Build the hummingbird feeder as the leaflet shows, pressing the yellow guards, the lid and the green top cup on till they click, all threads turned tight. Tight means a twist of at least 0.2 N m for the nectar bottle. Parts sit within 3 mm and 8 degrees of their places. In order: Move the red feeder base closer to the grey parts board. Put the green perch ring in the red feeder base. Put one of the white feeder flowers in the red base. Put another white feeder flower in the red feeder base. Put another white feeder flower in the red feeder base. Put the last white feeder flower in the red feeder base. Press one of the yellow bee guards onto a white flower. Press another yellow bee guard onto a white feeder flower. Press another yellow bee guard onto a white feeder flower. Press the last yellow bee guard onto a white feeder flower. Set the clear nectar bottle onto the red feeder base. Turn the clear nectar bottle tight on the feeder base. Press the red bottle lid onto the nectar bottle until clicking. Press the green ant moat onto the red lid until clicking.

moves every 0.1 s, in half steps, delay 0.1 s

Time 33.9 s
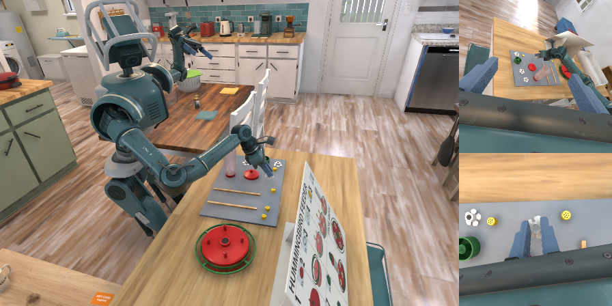C532 R529663467551586495491499400016e443631425 L466569583565539435445466424110e418609662

R450490397500512503500
R450490397499512502500
R450490397500512500500
R449488396500512500500
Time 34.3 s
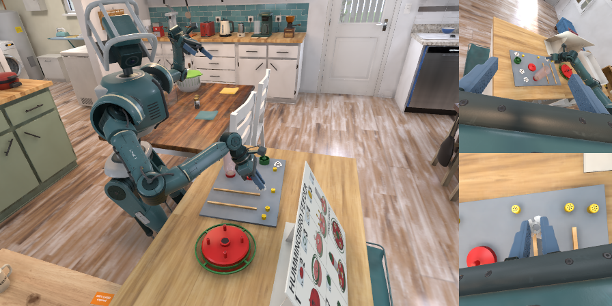C532 R519661445550586490482499402016e428627411 L466569583565539435445466424110e418609662

R450490397500512500500
R452490398499512502500
R450490397499512502500
R449490398500512500500
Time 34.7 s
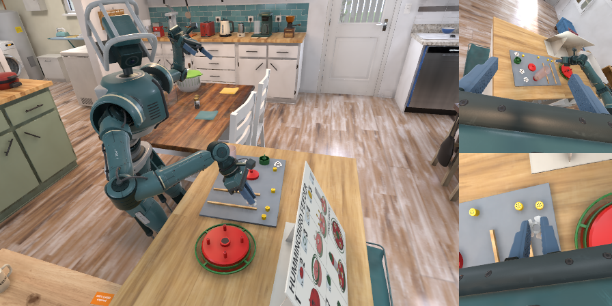C532 R508658423549586485474499404016e412619401 L466569583565539435445466424110e418609662

R450490397502512501500
R450490397500512503500
R454490402499512502500
R459492416500510500500
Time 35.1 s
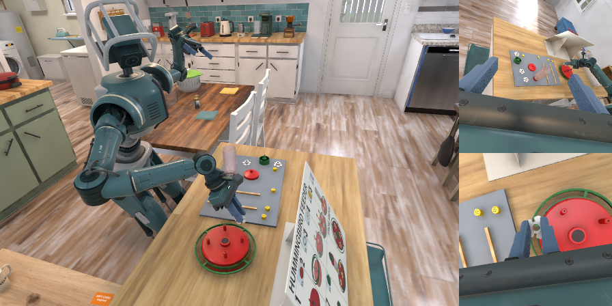C532 R497656402547586481465499406016e398607396 L466569583565539435445466424110e418609662

R474494448500506500500
R492498481
hold
hold
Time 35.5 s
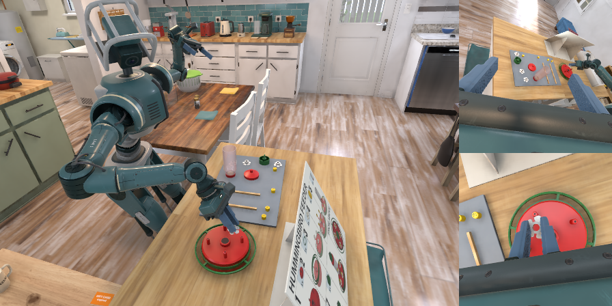C532 R494655395546586480463499407016e394603395 L466569583565539435445466424110e418609662

R519506495
R537512488
R533518490
R516520495
